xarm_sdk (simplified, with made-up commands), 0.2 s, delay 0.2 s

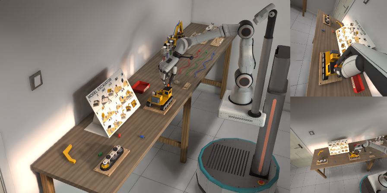R 538 219 162, -1 0 -100, 60 80 -1, 0, tips 22 54 176, 22 85 178, 10 64 89, -14 61 79, -31 59 72. Base. Camera -134 2365 1447, 31 -79 -53, -93 -37 0
arm.set_servo_cartesian([538.1, 219.1, 162.2, -179.6, -0.1, 143.4])
arm.set_gripper_position(0)
arm.move_thumb(22.5, 54.4, 176.1)
arm.move_index(22.2, 84.7, 177.7)
arm.move_middle(9.7, 64.3, 88.6)
arm.move_ring(-14.2, 60.8, 79.1)
arm.move_little(-31.5, 59.4, 72.0)
base.move(0.0, 0.0, 0.0)

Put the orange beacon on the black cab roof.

arm.set_servo_cartesian([537.9, 219.9, 160.0, -185.3, 2.5, 143.4])
arm.move_thumb(23.5, 63.4, 173.1)
arm.move_index(22.9, 78.1, 175.7)
arm.move_middle(9.6, 63.9, 88.6)
arm.move_ring(-14.9, 60.8, 79.2)
arm.move_little(-30.9, 59.4, 72.0)
